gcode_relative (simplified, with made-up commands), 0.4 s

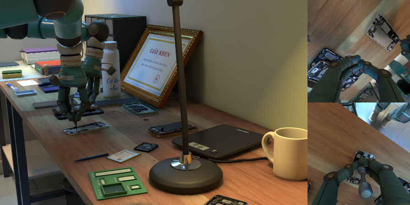R 490 -87 57, 1 -1 -100, -56 83 -1, 3, tips 0 -9 145, 12 9 146, -12 13 145. L 562 48 56, -29 -12 -95, -70 -65 29, 0, tips 0 6 145, 12 -4 146, -12 -3 146. Base. Camera 172 -1256 391, 43 87 -25, 90 -45 -2

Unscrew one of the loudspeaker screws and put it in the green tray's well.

T1 G91 G1 X0.2 Y0.3 Z-2.3 A0.0 B0.0 C0.0 S0.0
T1 M100 (thumb) 0.0 -6.8 3.9
T1 M100 (index) 0.0 5.6 3.0
T1 M100 (middle) 0.0 3.9 2.9
